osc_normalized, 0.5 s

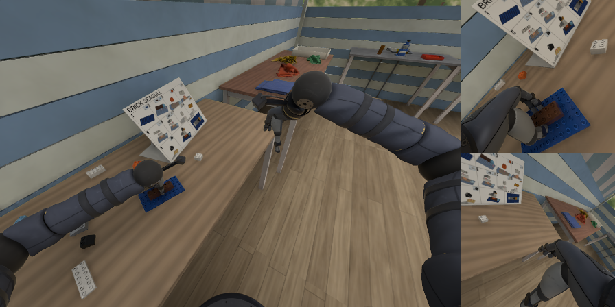R 547 -195 242, 0 0 -100, 100 0 0, 96, tips 15 -12 123, 21 106 124, 4 106 125, -13 107 122, -28 104 102. L 545 226 30, 0 0 -100, -84 -55 0, 27, tips 15 -24 124, 23 -66 125, 6 -66 125, -10 -41 58, -21 -41 52. Base. Camera 133 -10 561, 74 -8 -67, -11 -99 0

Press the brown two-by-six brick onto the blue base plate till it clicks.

[0.000, 0.000, 0.000, 0.000, 0.000, 0.000, -1.00, 0.000, 0.000, 0.000, 0.000, 0.000, 0.000, 0.000, 0.000, 0.000, 0.000, 0.000, 0.000, 0.000, 0.000, 0.000, -0.007, -0.003, 0.110, -0.006, 0.008, 0.000, 0.25, -0.005, 0.106, 0.018, 0.005, -0.071, 0.011, 0.002, -0.070, 0.015, 0.000, 0.000, 0.000, 0.000, 0.000, 0.000, 0.000, 0.000, 0.000]
